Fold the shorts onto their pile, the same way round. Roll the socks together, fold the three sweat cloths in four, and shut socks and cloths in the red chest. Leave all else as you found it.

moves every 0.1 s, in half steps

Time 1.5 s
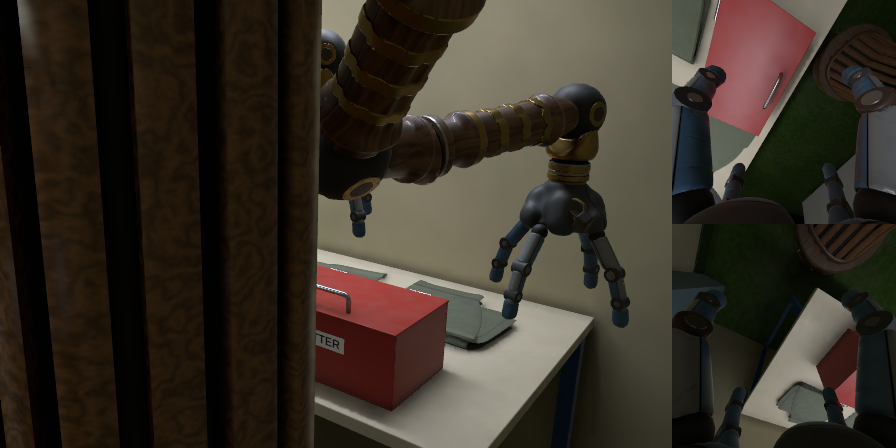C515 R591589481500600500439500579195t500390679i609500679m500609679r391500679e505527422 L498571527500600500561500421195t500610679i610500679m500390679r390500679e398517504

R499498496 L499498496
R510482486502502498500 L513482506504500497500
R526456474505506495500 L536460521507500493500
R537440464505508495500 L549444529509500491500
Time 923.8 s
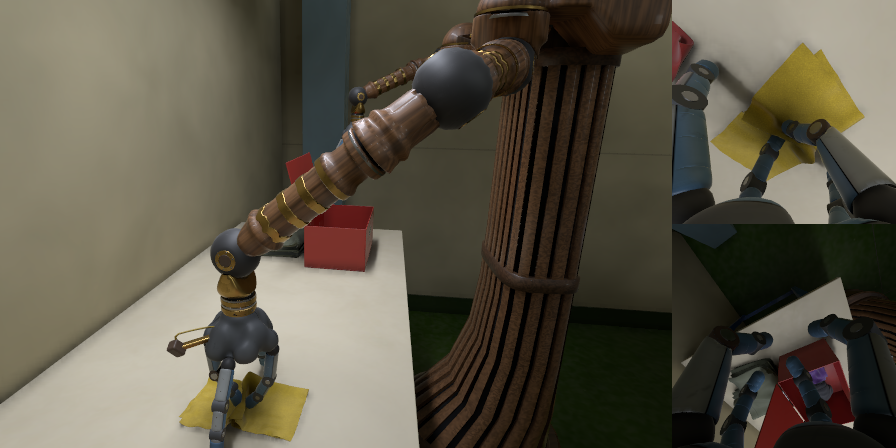C516 R520561709500600500517500402032t500465679i558500679m500517679r443500679e615448727 L458631411500600500401500515000t500509679i617500676m499490679r381500676e540495402

hold
Lr502500501
hold
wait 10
L504494499
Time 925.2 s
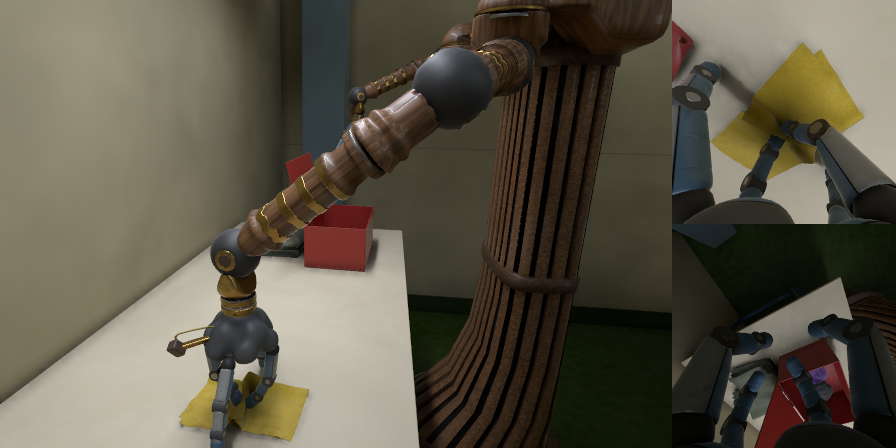C516 R520561709500600500517500402032t500465679i558500679m500517679r443500679e615448727 L459630411500600500401500515000t500509679i615500677m499490679r384500677e540495402

L504484499
L503476499
L502474501
L500474500
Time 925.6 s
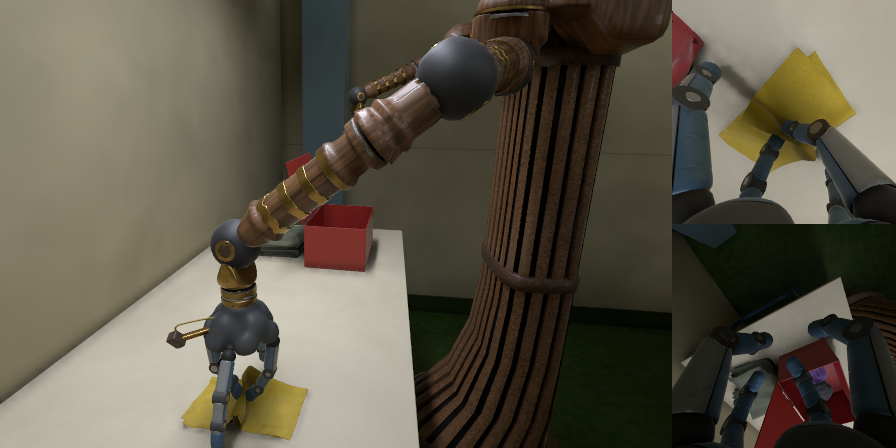C516 R520561709500600500517500402032t500465679i558500679m500517679r443500679e615448727 L459626411500600500401500515000t500509679i615500677m499490679r384500677e541492401

L502474501
L502472501
L503468499
L503466499
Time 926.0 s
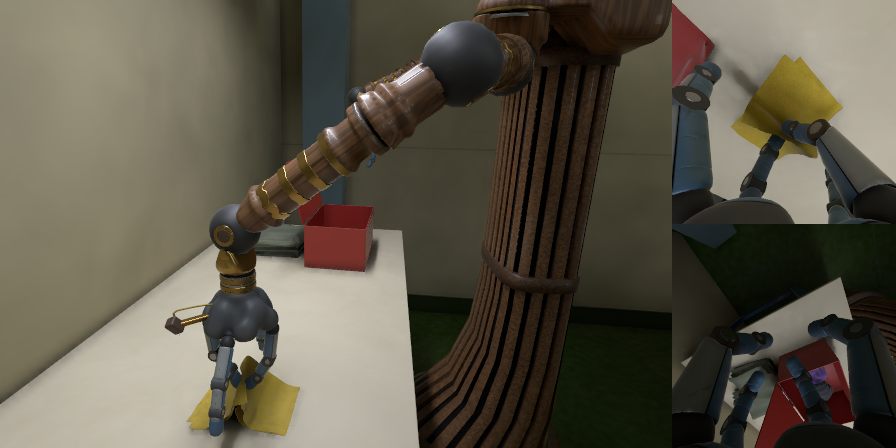C516 R520561709500600500517500402032t500465679i558500679m500517679r443500679e615448727 L459619411500600500401500515000t500509679i615500677m499490679r384500677e542487400

L502468501
L502478501
hold
hold
hold
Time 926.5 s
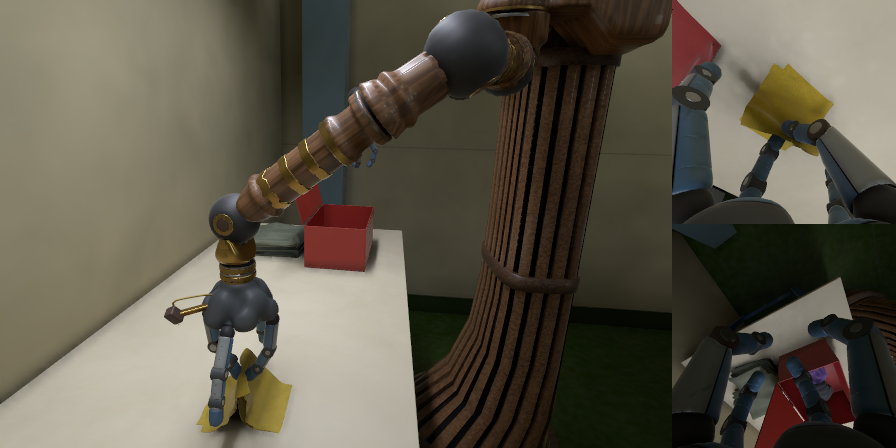C516 R520561709500600500517500402032t500465679i558500679m500517679r443500679e615448727 L459616411500600500401500515000t500509679i615500677m499490679r384500677e542484399

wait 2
Li496500501r502500500
Li489500504r507500502
Li487500505r513500505
Li487500504r513500505
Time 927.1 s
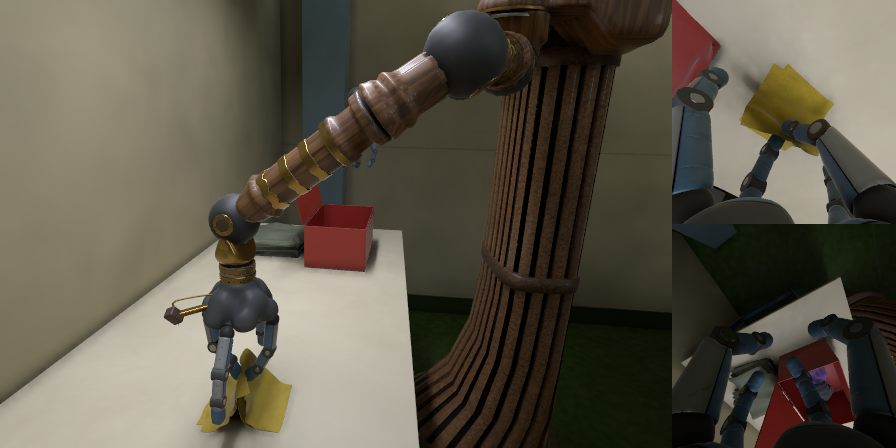C516 R520561709500600500517500402032t500465679i558500679m500517679r443500679e615448727 L459616411500600500401500515000t500509679i605500681m499490679r393500680e542484399

Li488500504r513500504
Li491500502
Li492500501r506500501
Lr506500501
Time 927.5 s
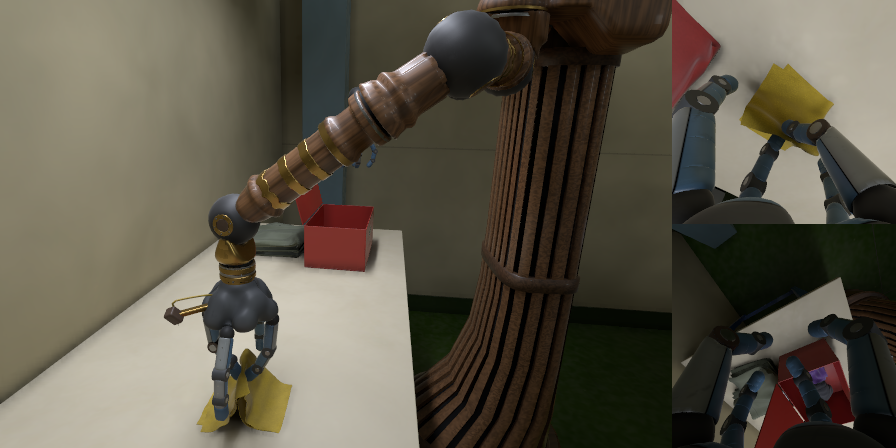C516 R520561709500600500517500402032t500465679i558500679m500517679r443500679e615448727 L459616411500600500401500515000t500509679i593500683m499490679r403500683e542484399

Li495500500
Li495500500r505500500
Li495500500r504500500
Li495500500r504500500
Li495500500r504500500
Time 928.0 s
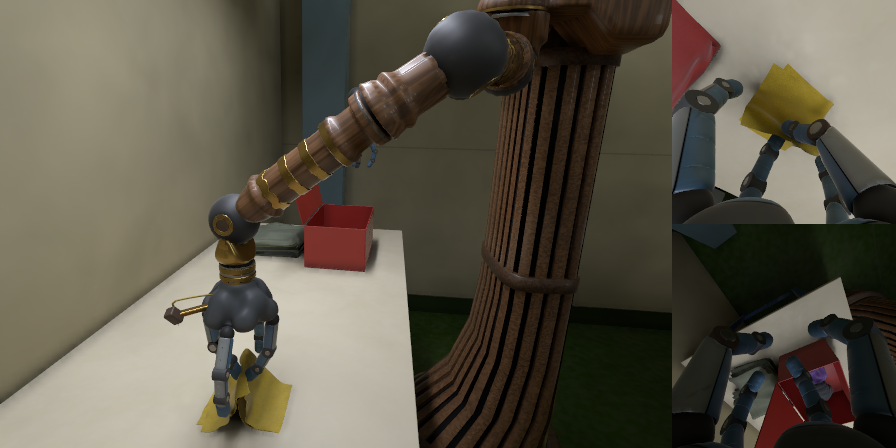C516 R520561709500600500517500402032t500465679i558500679m500517679r443500679e615448727 L459616411500600500401500515000t500509679i586500683m499490679r410500683e542484399

L502494501i495500500r504500500
L502476501i495500500r504500500
L503456503i496500499r504500500
L503446503i496500499r504500500
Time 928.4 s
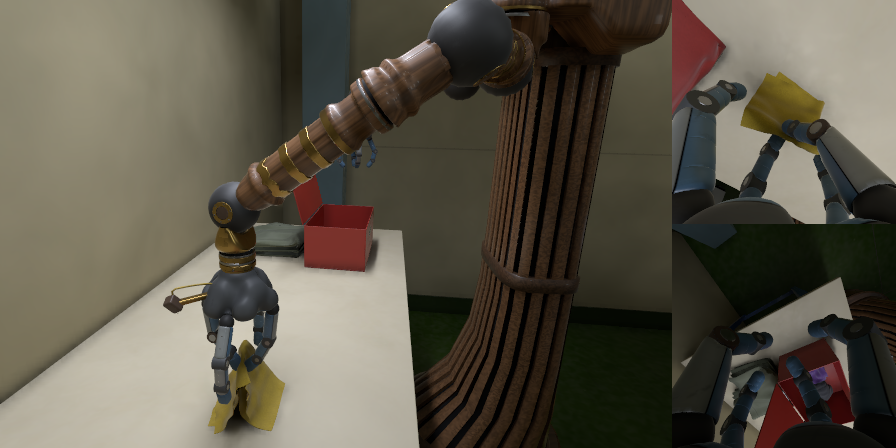C516 R520561709500600500517500402032t500465679i558500679m500517679r443500679e615448727 L459610411500600500401500515000t500510679i580500683m499490679r415500683e543480399

L504446506i496500499r504500499
L504448506i496500499r504500499
L502448505i496500499r504500499
L502446505500500500500i496500499r504500499
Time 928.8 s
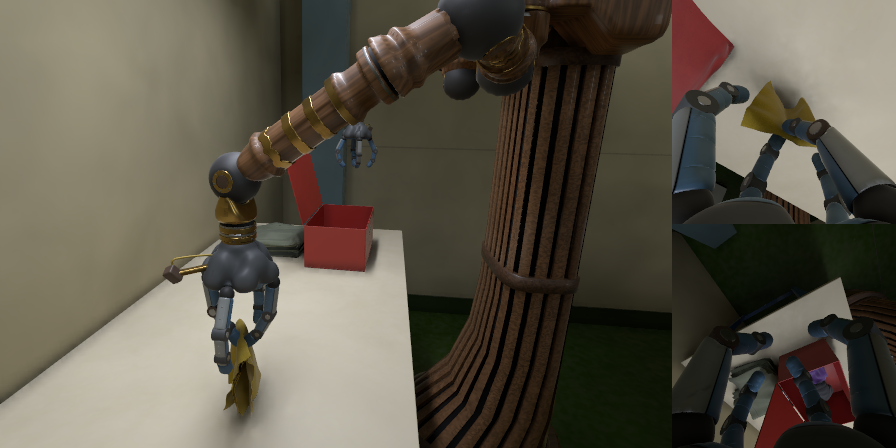C516 R520561709500600500517500401032t500465679i558500679m500517679r443500679e615448727 L459598413500600500401500515000t500510680i575500681m499491679r420500682e546472398

L505448508i496500499r504500499
L513452524500506500500i496500499r504500499
L519456541500510500500i496500499r504500499
L522458551501512498500i496500499r504500499
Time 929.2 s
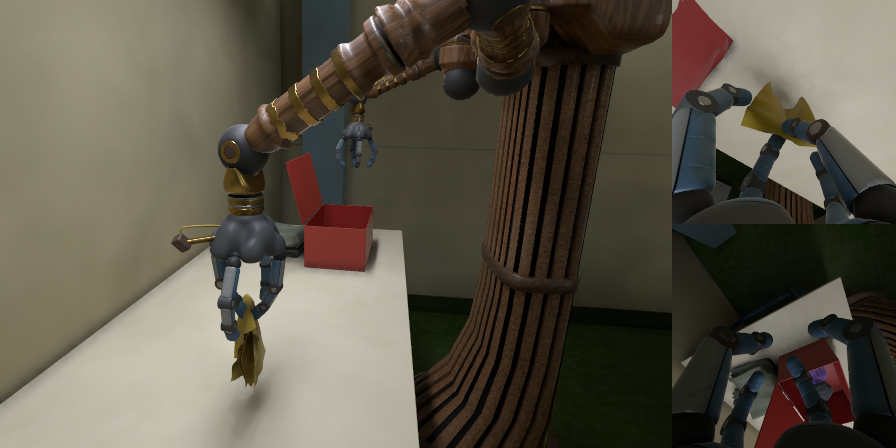C516 R520561709500600500517500401032t500465679i558500679m500517679r443500679e615448727 L462588419500600499402500520000t500510680i571500680m499491679r425500681e548463397

L524458551501512498500i496500499r504500499
L524458551502512501500i497500499r504500499
L522456551502512501500r504500499
L522458551501514498500r504500499
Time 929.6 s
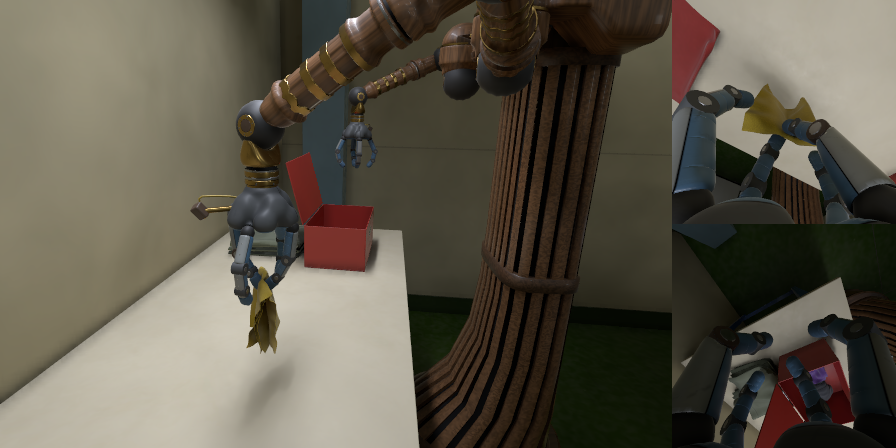C516 R520561709500600500517500402032t500465679i558500679m500517679r443500679e615448727 L467579431499600500404499529000t500510680i568500679m499491679r430500680e550454398

L524458551501514498500
L524458551501512498500r502500499
L525458549501512498500
L523458549503512499500
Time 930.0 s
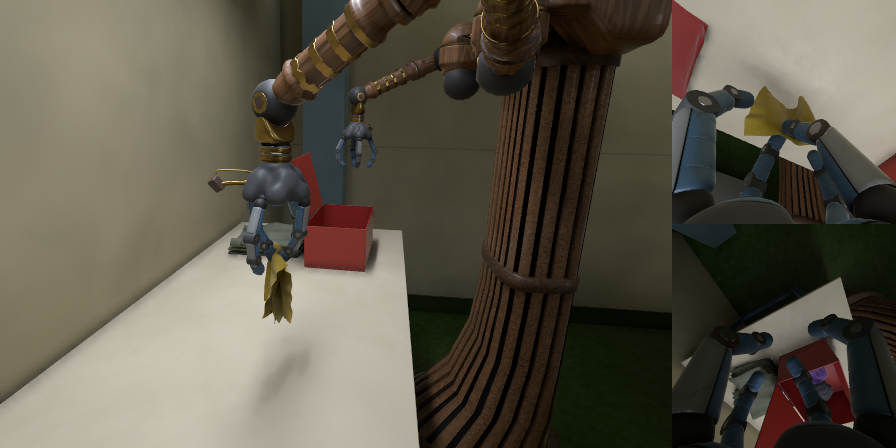C516 R520561709500600500517500402032t500465679i558500679m500517679r443500679e615448727 L472570442500600499408500538000t500510680i567500679m499490679r433500679e551446400

L523460553503512499500e508498496
L524472568501516498500e498520493
L525486583500518500500e476514506
L524492592500520500500
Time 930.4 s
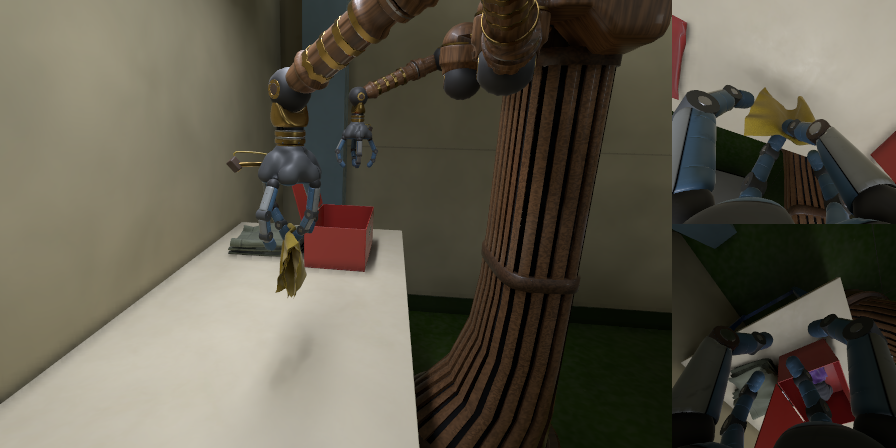C516 R521561709500600500517500401032t500465679i558500679m500517679r443500679e615448727 L477564458499600499413500550000t500510680i567500679m499490679r433500679e550446400

L524492594501520498500
L526490594501520498500
L526490592502520501500
L526490592502520501500
